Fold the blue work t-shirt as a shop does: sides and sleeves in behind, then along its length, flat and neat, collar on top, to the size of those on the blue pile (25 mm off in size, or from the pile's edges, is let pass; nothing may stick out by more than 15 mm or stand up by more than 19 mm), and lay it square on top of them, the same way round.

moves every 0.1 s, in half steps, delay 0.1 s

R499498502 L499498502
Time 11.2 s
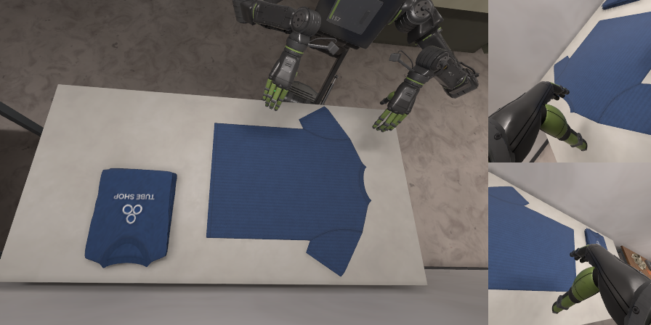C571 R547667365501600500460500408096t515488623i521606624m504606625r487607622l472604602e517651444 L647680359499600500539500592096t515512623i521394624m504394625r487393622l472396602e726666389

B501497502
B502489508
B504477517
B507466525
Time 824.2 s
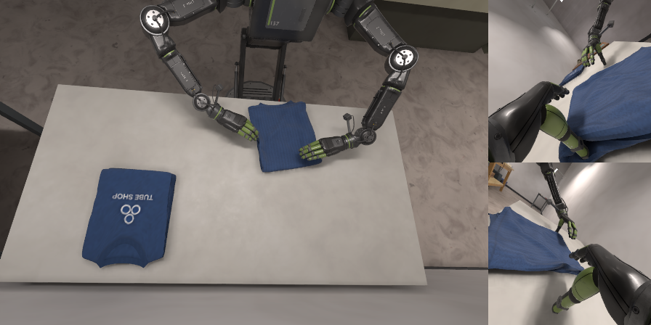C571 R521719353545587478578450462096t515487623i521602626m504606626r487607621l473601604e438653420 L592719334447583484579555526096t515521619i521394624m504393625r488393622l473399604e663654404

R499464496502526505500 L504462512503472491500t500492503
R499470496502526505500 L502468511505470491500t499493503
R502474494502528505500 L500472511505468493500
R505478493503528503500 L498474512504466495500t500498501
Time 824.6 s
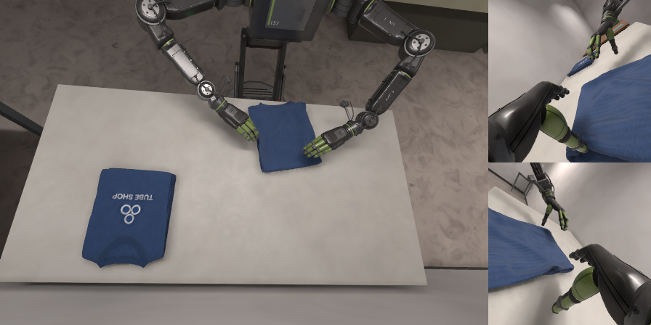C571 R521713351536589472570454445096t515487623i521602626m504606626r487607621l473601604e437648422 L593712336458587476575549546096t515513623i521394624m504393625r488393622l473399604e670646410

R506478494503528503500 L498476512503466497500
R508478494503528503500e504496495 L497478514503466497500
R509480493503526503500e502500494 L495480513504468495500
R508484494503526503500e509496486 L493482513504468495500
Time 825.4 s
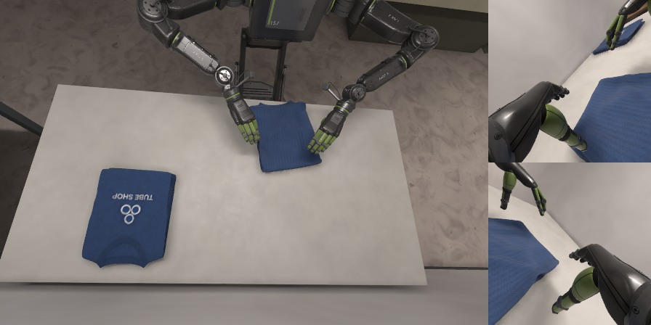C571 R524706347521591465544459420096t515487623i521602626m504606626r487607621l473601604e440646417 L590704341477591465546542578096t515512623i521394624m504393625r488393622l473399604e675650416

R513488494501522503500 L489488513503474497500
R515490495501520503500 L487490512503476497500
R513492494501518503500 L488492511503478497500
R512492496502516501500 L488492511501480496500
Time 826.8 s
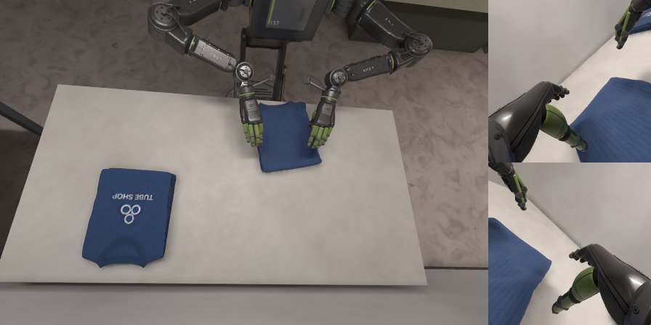C571 R529703344509593464523463410096t515487623i521602626m504606626r487607621l473601604e449644407 L586702345491593464522537590096t517515622i521394624m504392625r488392621l472399604e668651408

Lt503512495i502498499m501494499r498495498
Lt501509495i502498499m501494498r498495498l497499499
Lt501506496m500494498r499495498l498499499
Lt502505497i500498499m500494498r499495498
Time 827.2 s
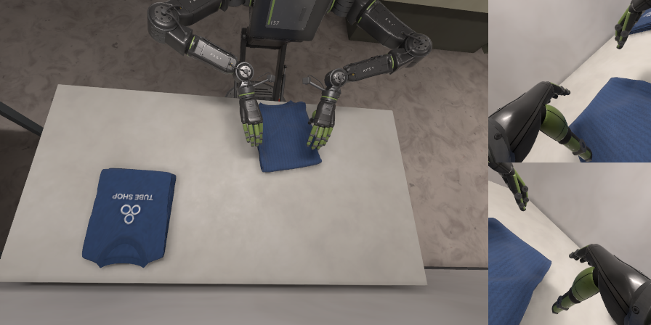C571 R529703344509593464523462410096t515487623i521602626m504606626r487607621l473601604e449644407 L586702345491593464522537590096t520528616i523397625m505383623r485385619l469398604e668651408

Lm500494498r499495498l499497498
Lt502500500i500497499m500494498r500495497l499496498
Lt502500500i500497499m500494497r500495497l499496498
Lt503500500m500495497r500495497l499497498
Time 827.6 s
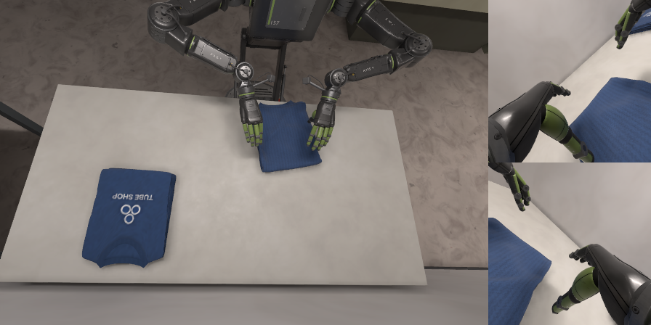C571 R529703344509593464523463410096t515487623i521602626m504606626r487607621l473601604e449644407 L586702345491593464522537590096t523530615i523398625m505376620r485379615l467394601e668651408

Lt502499500m500495497r499495497
Lt504499500m500495497r499495497l500498499
Rt505494498i500503499m500506499r500505498l499502499 Lt502499500m500495497r499495497l500498498
Rt505488495i501502499r499505498l498501499 Lt502499501m500495497r500495497
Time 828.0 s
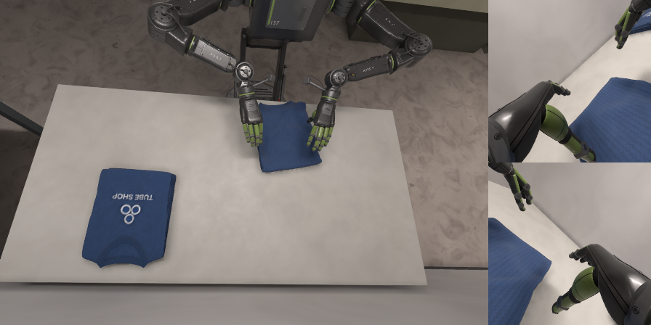C571 R529703344509593464523463410096t516486623i521602626m504608626r487608621l473601604e449644407 L586702345491593464522537590096t527529615i523398625m505369616r484372612l467391599e668651408

Rt505488495i502502499m500506498r498505498l497501500 Lt502499501m500495497r500495497l499498499
Rt504490495m500506498r498505498l497501500 Lt502500500m500495497r500495496l499498499
Rt503493496i501502499m500506498r499505498 Lt502501499m500496497r500495496
Rt503495497m500506498r499505498l498501499 Lm500497498r500495496l500498499
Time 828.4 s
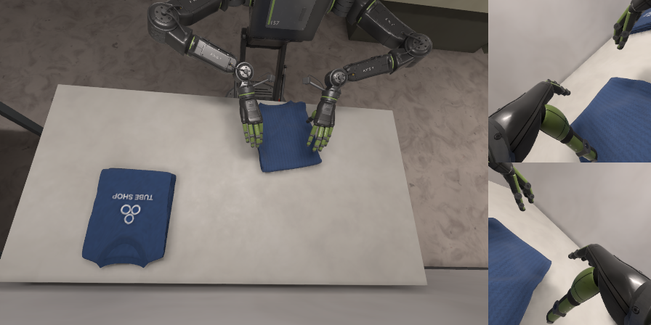C571 R529703344509593464523463410096t522472616i523599626m504617623r485615618l469601604e449644407 L586702345491593464522537590096t529528615i523398625m505363613r484366607l466391599e668651408

Rm500506498r499505498l499502499 Lt501501500m500498499r499496496
Ri500503499m500506498r499505497 Lt502500500r499496496l500498499
Rt503500500m500506498r500505497l500502499 Lt501502499m500499499r499496496
Rt504500500i500503499m501505497r500505497l500502499 Lt503504497m500498499
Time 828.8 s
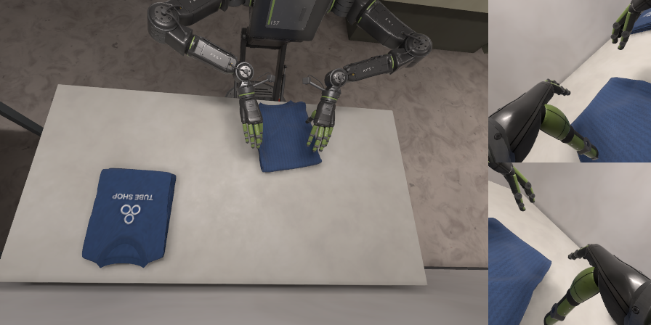C571 R529703344509593464523463410096t525470615i522598627m504624621r484621615l468604603e449644407 L586702345491593464522537590096t531528616i523398625m505361611r483360602l466389598e668651408

Rt505500500m501505497r500505497 Ll499499499
Rt505499499m500505497r500505497l499502499 Lt503502498m500499500r500499499l499499499
Rt505498498i500503499m500505497r499505497 Lt501501500m500499500
Rt505498498m500505497r499505497l499502499 Lt502500500i499498499m500501501l501496497
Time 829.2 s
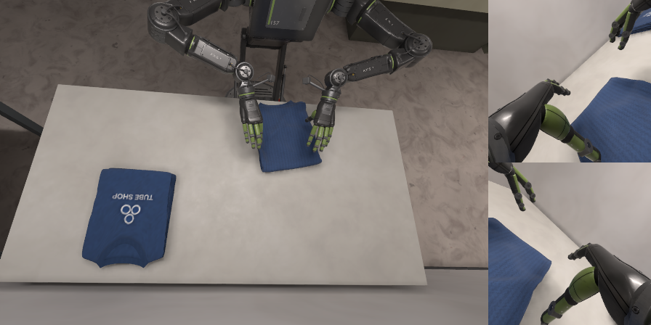C571 R529703344509593464523463410096t531470614i522597627m505630617r484628611l468606602e449644407 L586702345491593464522537590096t534529615i523398625m505359611r482359600l465388597e668651408

Ri501503499m500505497r499505497 Lt501502498m500500501l500498498
Rt502500500i501503499m500505497r500505497l500502499 Lt503504497i501498499m500499500
Rt502501500i500503499m500505496r500505496 Lt501502499l499499499
Rt503500499i500503499m500504497r500505496l500502499 Lt501500500i501498500m500498499l499498498
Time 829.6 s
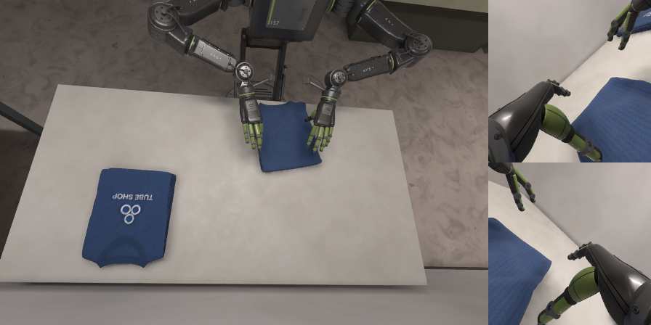C571 R529703344509593464523463410096t535470614i523596627m505637613r483634607l467608600e449644407 L586702345491593464522537590096t537530614i523400626m505358611r482359600l465386595e668651408

Rt503499499i500503499r500504496 Lt503501499l499498498
Rt502500500i500503499r499504496l499501499 Lt504503497i500498499m500498499l499498498
Rt502500500i500503500m500501500r499504496 Li500498499m500498499l499497497
Rt504499499i500503500 Lt503502498i500498499m500498499l499497497
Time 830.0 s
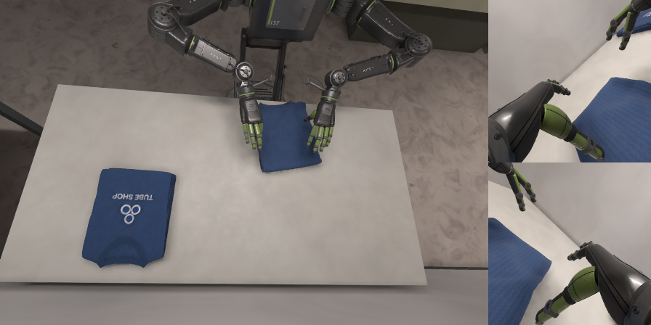C571 R529703344509593464523463410096t538470613i522595627m505639611r483640602l467607601e449644407 L586702345491593464522537590096t541531612i523398625m505356610r482359600l464383592e668651408

Rt505499498l500502499 Li500496499m500498499
Rt506498497i500502499m500502499l500502499 Li500496499m500498499l499497497
Lt503500499m500498498
Rt502499499r500501500l499502499 Lt504500499i500498499m500497497
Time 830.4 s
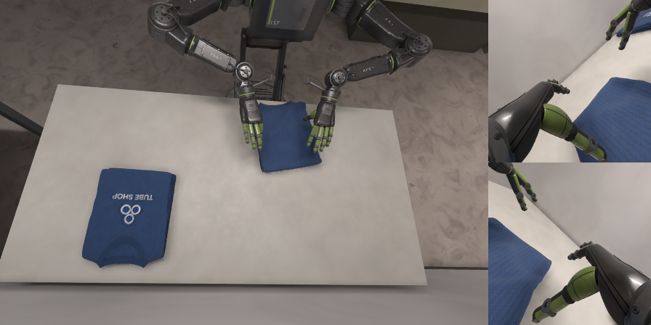C571 R529703344509593464523463410096t545470612i522595627m505641610r482641601l467608600e449644407 L586702345491593464522537590096t544531611i523393624m505353608r482359600l463379588e668651408

Rt502500500i499503499m500500501l502502499 Li500498499l500499498
Rt502500499i499503499r500501499l500502499 Lt503500500m500499499
Rt505498497i500503499m500501500r500503497l499501499 Lt504500499i500498499m500499500
Rt503497497i501503500m500502499 Lt505501497
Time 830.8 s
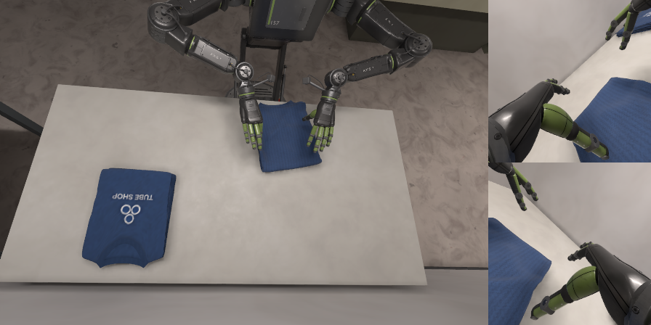C571 R529703344509593464523463410096t549470611i521594628m505642611r482643599l467610599e449644407 L586702345491593464522537590096t549527613i523395624m505351606r482359600l463378586e668651408

Ri501503499l499501499 Lt506503496m500499499l500500501
Rt502500499m500502498l500501499 Li500498499
Ri501502499m500502498l500502498 Lt502500499l499500500
Ri501504499m500502499 Lt504501498l499499498
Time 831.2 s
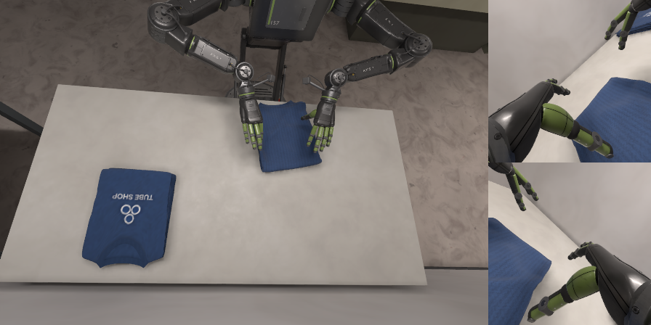C571 R529703344509593464523463410096t552469609i522597627m505645609r482645597l466611597e449644407 L586702345491593464522537590096t555530609i523397625m505350605r482359600l463378587e668651408

Rt502500500i501505499m500501500l499503498 Li500498499l499499498
Ri500505499m500501500l499504497 Ll500500499
Rm500502499l499502498 Lt504503496l500500501
Rt504496496i500502499m500502498l499501499 Lt505503495i501497499l501501501
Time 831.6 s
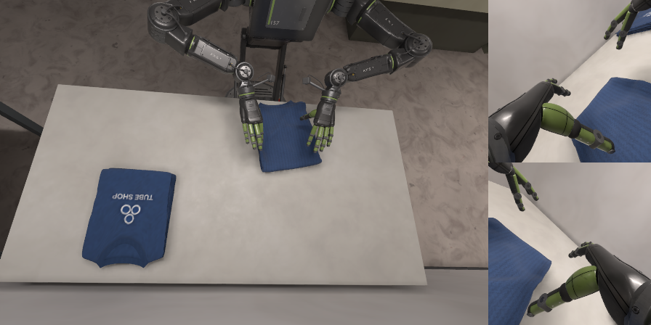C571 R529703344509593464523463410096t554474612i523603625m504647608r482645597l465615594e449644407 L586702345491593464522537590096t559527609i522399626m505350605r482359600l462377585e668651408

Rt505496495i500502499m500503498l499501499 Lt505502496i501497499
Rt506496495m500502498l499502498 Ll500499498
Ri500504498m500502498 Ll499499499
Ri500504499l500502498 Lt502500499
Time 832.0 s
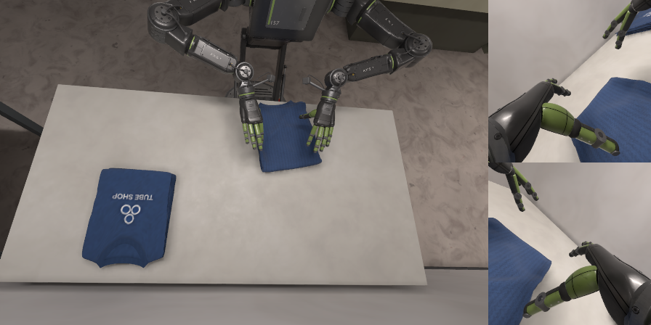C571 R529703344509593464523463410096t561473608i523605624m504650606r482645597l464617592e449644407 L586702345491593464522537590096t564529605i523399626m505350605r482359600l463379588e668651408

Rt504498496i500505498m500501499l500502498 Lt502500499l499499499
Rt505497495i501504498l500502498 Lt503500499l500499498
Rt504498497l499502498 Lt504500498
Ri500502499l499502498 Lt504501497
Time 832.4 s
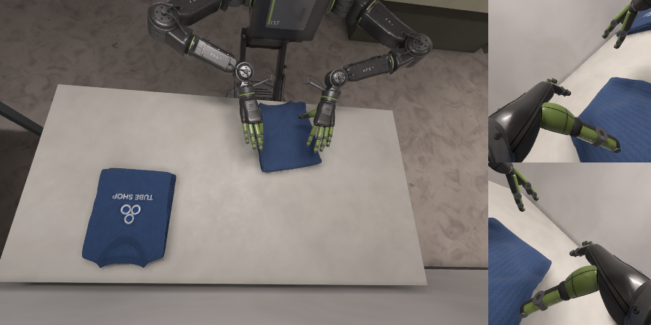C571 R529703344509593464523463410096t566472605i523607624m504651605r482645597l464619590e449644407 L586702345491593464522537590096t568524606i523399626m505350605r482359600l463379588e668651408

Rt502499498l499502498 Lt505503495l500499499
Rt504497495 Lt505503494
Rt504497495i500502499l500501498 Lt505502495
Rt501498498l500501498 Ll499499499
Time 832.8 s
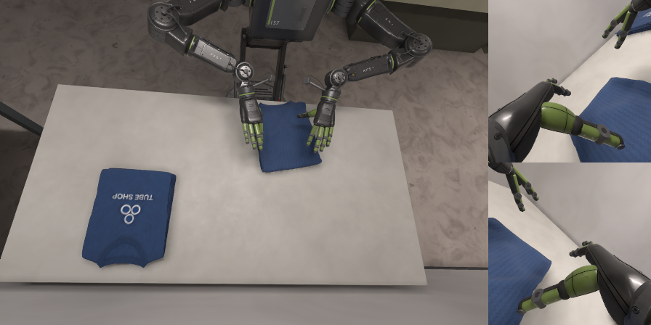C571 R529703344509593464523463410096t571473602i523606624m504651605r482645597l463621588e449644407 L586702345491593464522537590096t575527600i523399626m505350605r482359600l463378587e668651408

Rt501499499 Ll499499499
Rt501499499i500502499 Lt503500498
Rt502500499 Lt504500498l500499498
Rt504500498l500500501 Lt504500497
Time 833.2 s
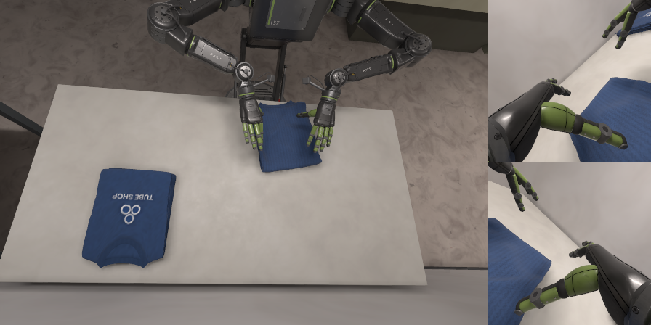C571 R529703344509593464523463410096t572472601i523603625m504651605r482645597l463622586e449644407 L586702345491593464522537590096t579524599i523399626m505350605r482359600l462378587e668651408

Rt505500497i500502499 Lt505501494i498497499
Rt505498495l499500500 Lt506502493i499497499l500499499
Rt505497494l499501498 Lt503501496i500498499
Rt505497494i501503499l500501498 Li501498499
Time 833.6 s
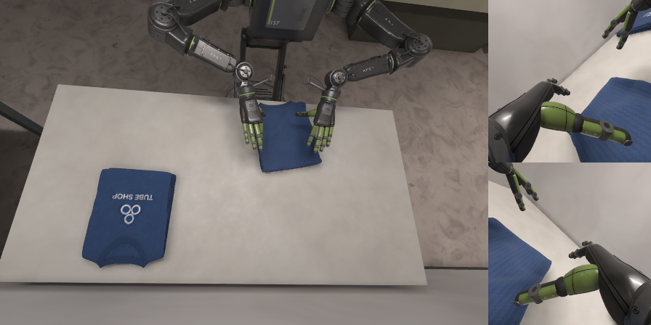C571 R529703344509593464523463410096t579476599i522601626m504651605r482645597l462621588e449644407 L586702345491593464522537590096t585525592i522398625m505350605r482359600l463378587e668651408

Rt504498495i501503499l500501498 Lt501500499l499499499
Rt503499496 Li501498499l499499499
Rt503499496l499501499
Rt502500498l499501499 Lt501500499l500499498
Li500497499
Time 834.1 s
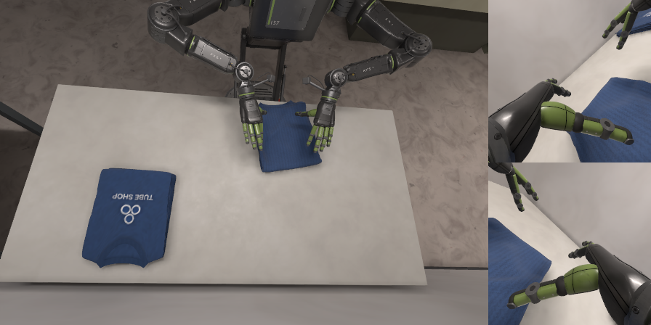C571 R529703344509593464523463410096t584474593i523601626m504651605r482645597l463621589e449644407 L586702345491593464522537590096t586525592i523401626m505350605r482359600l462377586e668651408

Rt501500499l500501498 Lt501500499i500497499
Rt501500499 Lt501500499l500499499
Rt501500499 Lt501500499i500497499
Rt501500499l500501499 Lt501500499
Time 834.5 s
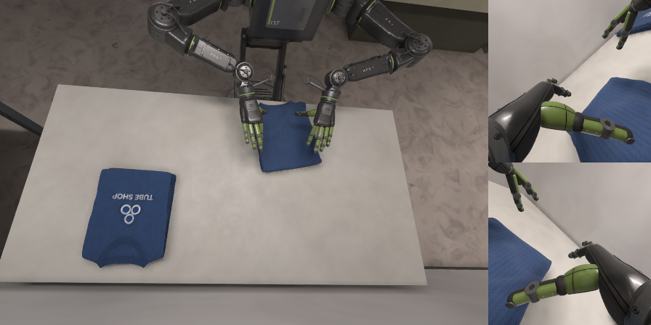C571 R529703344509593464523463410096t585475592i523601626m504651605r482645597l463620589e449644407 L586702345491593464522537590096t587524590i523402627m505350605r482359600l463378587e668651408

Rt501500499i498503499 Lt501500499l499499499
Rt501500499i499503499 Lt501500499i500497499l499499499
Rt501500499i500502499l499501499 Lt501500499
Rt501500499i501502499l499501499 Lt501500499l500499498
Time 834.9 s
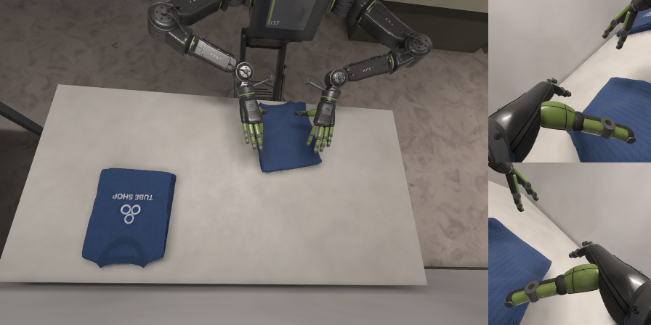C571 R529703344509593464523463410096t587475590i522603625m504651605r482645597l463621588e449644407 L586702345491593464522537590096t589524589i522402627m505350605r482359600l462376585e668651408

Rt501501499 Lt502500499
Rt501501499i501502499l500501498 Li500497500
Rt501500499 Lt502500497l499499498
Lt504502494l499499499
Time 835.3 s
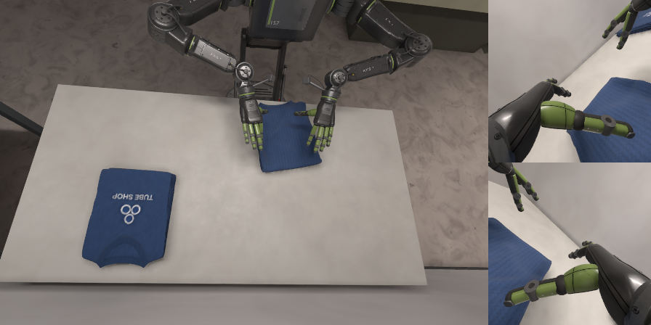C571 R529703344509593464523463410096t588476589i523600626m504651605r482645597l463622588e449644407 L586702345491593464522537590096t591519591i522401626m505350605r482359600l463378586e668651408

Rt501500499i500503499l500501499 Lt502503495i501498499
Rt501500499i500503499 Li501496499
Lt502501497i501496499l500499498
Rt501500499l499501499 Lt501500499i500496499
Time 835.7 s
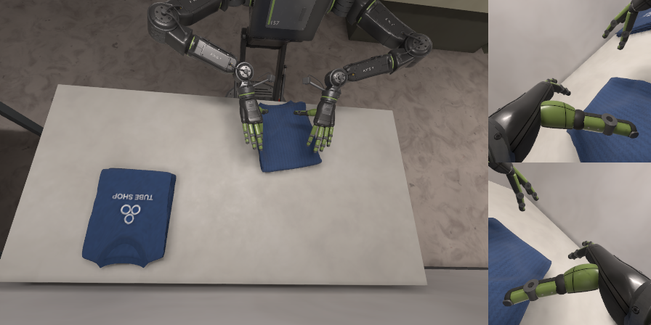C571 R529703344509593464523463410096t589475588i523599626m504651605r482645597l463622587e449644407 L586702345491593464522537590096t594522585i523397625m505350605r482359600l462377585e668651408

Rt501501499i500503499l499501499 Lt501500498
Rt501501499 Lt503500496i500498499l500499498
Rt501500499l500501498 Lt502500497i500498499l500499499
Lt501500499
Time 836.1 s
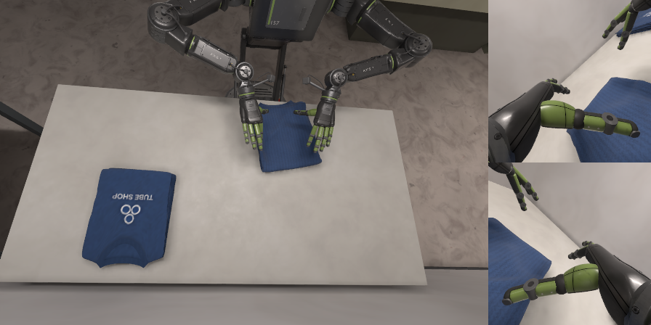C571 R529703344509593464523463410096t590476587i523599626m504651605r482645597l462623586e449644407 L586702345491593464522537590096t597521582i523394624m505350605r482359600l463378587e668651408

Rt501500499 Lt502500498i500497499
Rl500501499 Li500497499l499499499
Rt501501499 Lt503501495l499499499
Rt501500499 Lt503502493i500498499
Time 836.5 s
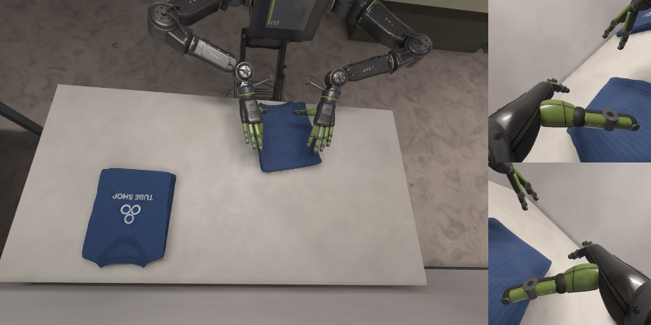C571 R529703344509593464523463410096t592476586i523599626m504651605r482645597l463622587e449644407 L586702345491593464522537590096t600515583i523390623m505350605r482359600l462377586e668651408

Rt501500499l499501499 Lt503502493i500498499l500499498
Rt501500499l499501499 Lt502501495i500498499
Rt501500499 Lt501501498i500498499
Rl500501498 Lt501501498i500498499l499499498
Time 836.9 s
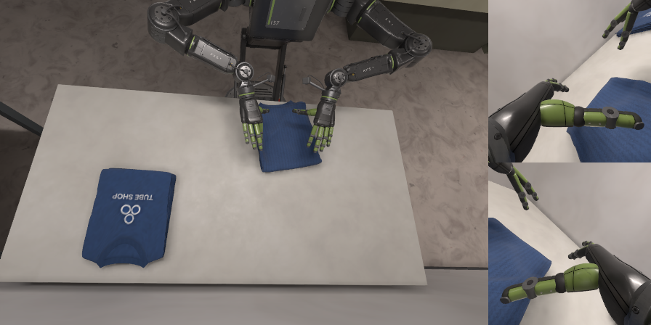C571 R529703344509593464523463410096t593477585i523599626m504651605r482645597l462623586e449644407 L586702345491593464522537590096t603517575i524388621m505350605r482359600l463378587e668651408

Rt501501499 Lt501500499i500498499l499499499
Rt502501499 Lt502499497i500498499
Rl500501499 Lt503499496i500498499
Rt501500499 Lt502500496i501498499l500499498
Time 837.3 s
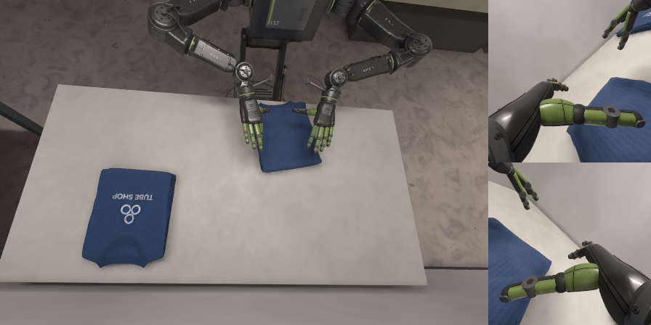C571 R529703344509593464523463410096t595479585i523599626m504651605r482645597l463622587e449644407 L586702345491593464522537590096t605516573i524385620m505350605r482359600l462377586e668651408

Rt503499496 Li499495498
Rt503500495l499501499 Lt502502495i500496498
Rt503499495l499501498 Li500498499l500499498
Rt502498496 Lt502500496i501498499l500499499
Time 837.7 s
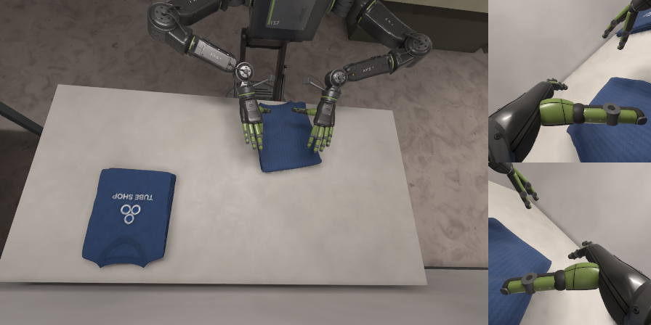C571 R529703344509593464523463410096t599482582i523599626m504651605r482645597l462623585e449644407 L586702345491593464522537590096t608512571i523381618m505350605r482359600l463378588e668651408

Rt501499498 Lt502502494i501498499
Rt503499495l500501498 Lt502502494
Rt503499494l500501498 Lt502501494i500498499l499499499
Rt503499494 Lt502500494i500498499l499499499
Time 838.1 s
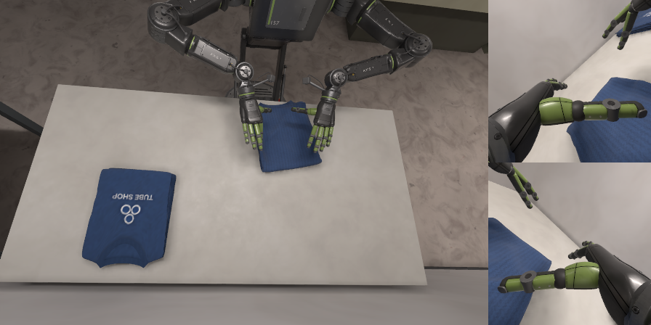C571 R529703344509593464523463410096t602484579i523599626m504651605r482645597l463622587e449644407 L586702345491593464522537590096t611511565i524379617m505350605r482359600l463378587e668651408

Rt503499494l499501499 Lt502500494
Rt502500497 Li500498499l500499498
Rt502501496 Li500498499
Rt503500495l500501498 Lt501500499
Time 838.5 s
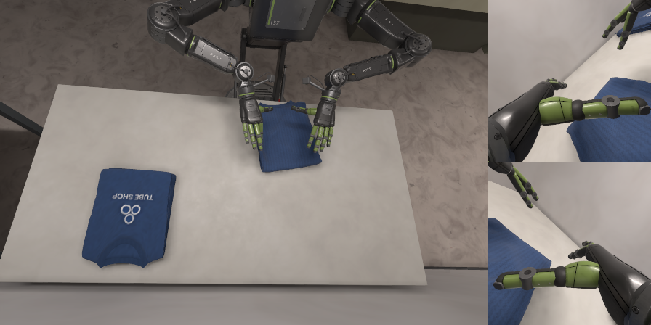C571 R529703344509593464523463410096t606485574i523599626m504651605r482645597l462622587e449644407 L586702345491593464522537590096t613511559i524377616m505350605r482359600l462377586e668651408

Lt501500499i500498499l499499498
Rt501499498i499503499 Lt500501498i500498499
Rt502498494l500501499 Lt501502494i500498499
Rt502498493i500502499 Lt501503495i500498499l500498498
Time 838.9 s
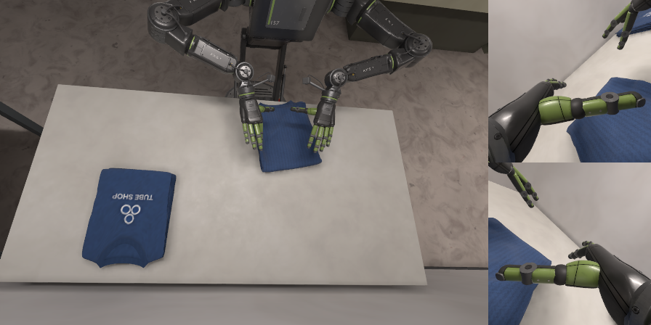C571 R529703344509593464523463410096t609490571i522600626m504651605r482645597l463621588e449644407 L586702345491593464522537590096t615508558i525374614m505350605r482359600l462379588e668651408

Rt502498493i501502499 Lt500501498i500498499l500498498
Rt501499496l499501499 Lt500501498
Ri501503499l499501499 Lt500503496i500498499l500499498
Rt501499498i500503499 Lt500501498l500499498
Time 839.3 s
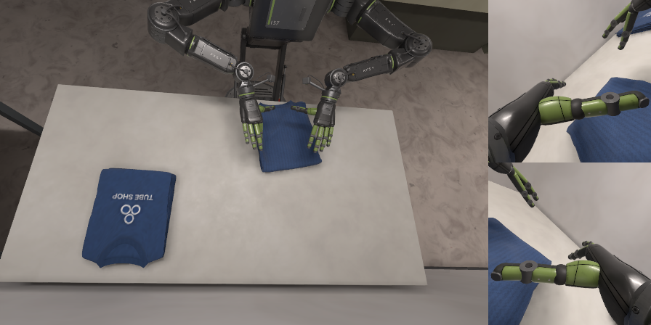C571 R529703344509593464523463410096t611488564i522598627m504651605r482645597l462622587e449644407 L586702345491593464522537590096t616508555i525373613m505350605r482359600l462377586e668651408

Ri500503499l500501498 Lt501500499
Rt501499498 Lt501499499i500498499l499498498
Rt502498494i500503500 Lt500501498l499498498
Rt502498493l500501499 Lt501503494i500498499
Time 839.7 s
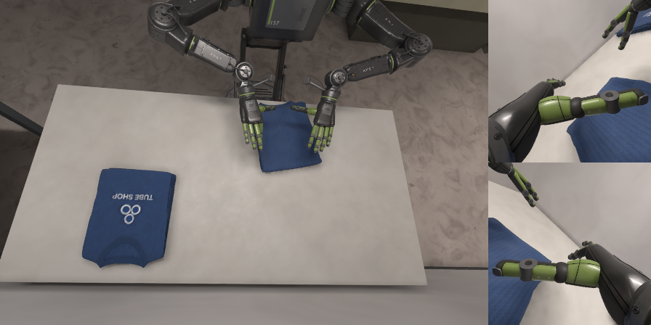C571 R529703344509593464523463410096t613494565i522597627m504651605r482645597l463622587e449644407 L586702345491593464522537590096t617504555i525371611m505350605r482359600l462377586e668651408

Rt502498493 Ll500499498
Rt502498493i500502499 Lt500501498
Rt502498493i501504499l499501498 Lt500503494i500498498
Rt502498493i501505499l499501498 Ll500498498
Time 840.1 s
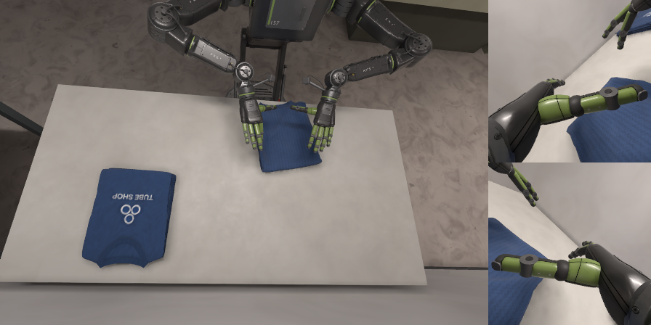C571 R529703344509593464523463410096t616497558i522600626m504651605r482645597l462623586e449644407 L586702345491593464522537590096t618504552i525369610m505350605r482359600l462378586e668651408

Rt502498493i501504499 Lt500501498l500498498
Rt501498493i500502499l500502498 Lt501499499i501498498
Rt501498494i500502499l500502498 Li501497498l499499498
Rt500496496i500502499 Li501497497
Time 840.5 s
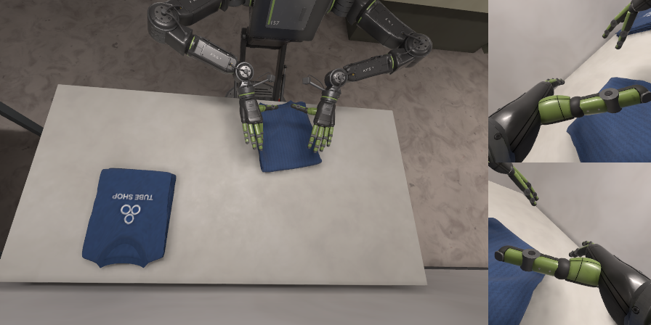C571 R529703344509593464523463410096t619499552i523602625m504651605r482645597l462623586e449644407 L586702345491593464522537590096t619504548i525367608m505350605r482359600l462376584e668651408

Rt500497496l499501498 Lt501500495i500498498
Rl499501498 Lt501499494i500498498l500498498
Rt500499497i500503499 Lt501499494i500498498l500498498
Rt501500498i500503499l500502498 Lt501499496
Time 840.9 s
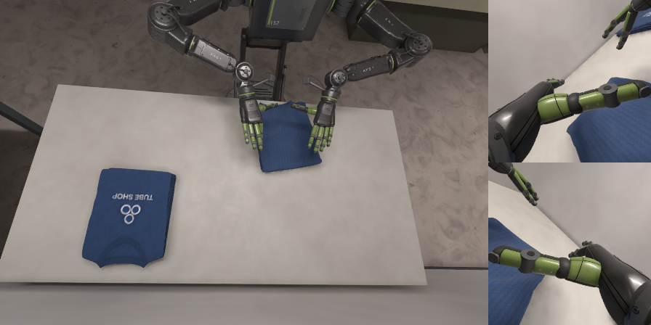C571 R529703344509593464523463410096t619495547i523601626m504651605r482645597l462622586e449644407 L586702345491593464522537590096t620502543i526366607m505350605r482359600l462376585e668651408

Rl500502498 Lt500500498i500498498l500499499
Rt500499498 Lt500500498i500498498
Rt500497494l500501498 Lt500500497
Lt500499499
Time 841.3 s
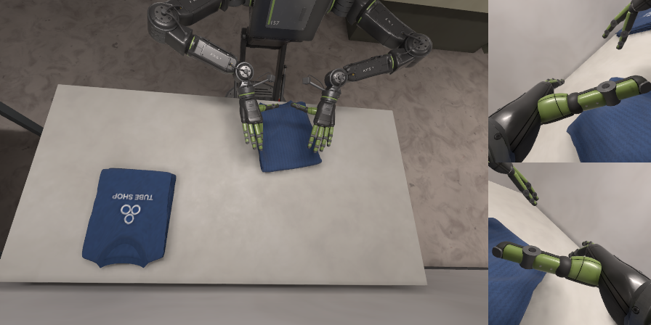C571 R529703344509593464523463410096t620499547i523601626m504651605r482645597l462624584e449644407 L586702345491593464522537590096t621501540i525367608m505350605r482359600l462375583e668651408

Rt500499498 Lt501499499i500498498
Rt500500498i498503499l500501498 Lt501499499
Ri499502499l500502498 Li500498498
Rt501501499i501502499l500502498 Lt500502494
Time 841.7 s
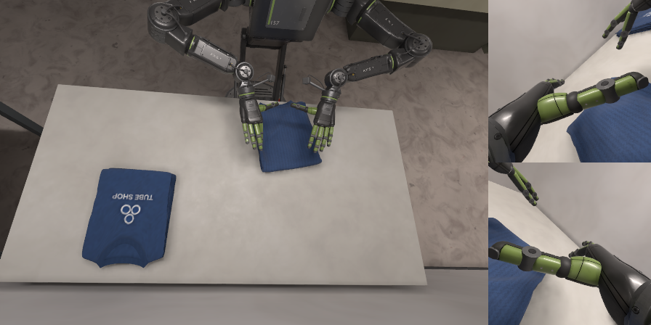C571 R529703344509593464523463410096t620497542i522603625m504651605r482645597l462622586e449644407 L586702345491593464522537590096t622496540i525367608m505350605r482359600l462375583e668651408

Rt501501499i502502499 Lt500502493
Rl499501498 Lt500501494i500498498
Rt500498494i500503499l499501499
Rt501499493i500504499l500500501
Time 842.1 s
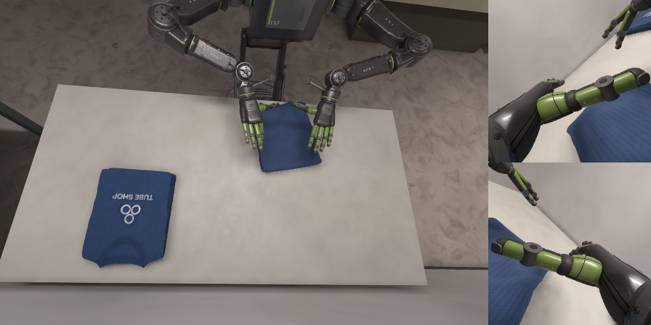C571 R529703344509593464523463410096t621501542i523605624m504651605r482645597l462624584e449644407 L586702345491593464522537590096t622498533i525368609m505350605r482359600l462375583e668651408

Rl501498502 Lt500499499i500498498
Ri500502499l500501500
Rt500498494i500502499l499501498 Lt500499499
Rl499501498 Lt501499499i501498499
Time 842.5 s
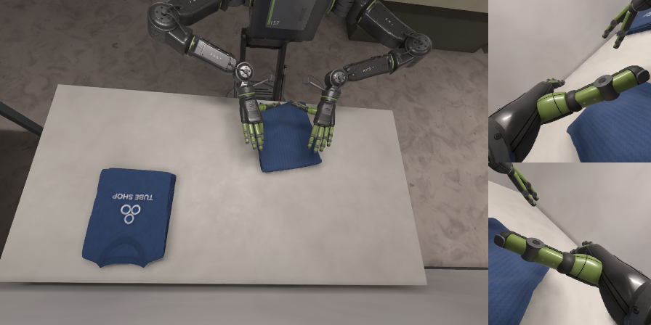C571 R529703344509593464523463410096t623506538i523607624m504651605r482645597l462624584e449644407 L586702345491593464522537590096t622497532i525369610m505350605r482359600l462375583e668651408

Rt500497495i500502499l501499502
Ri500502499l501499502 Lt500501498
Lt499506499i500498498
Ri500502499l499501498
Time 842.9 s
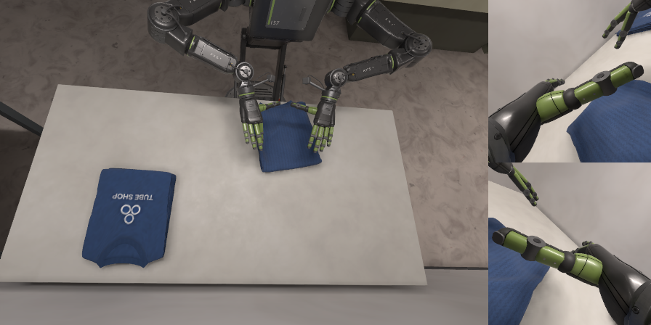C571 R529703344509593464523463410096t623506535i523606624m504651605r482645597l462623586e449644407 L586702345491593464522537590096t623493532i526368609m505350605r482359600l462375583e668651408

Rl499501498 Li500498498
Li500498498
Ri501502499l500502498 Li500498498
Rl500502498 Li500498498
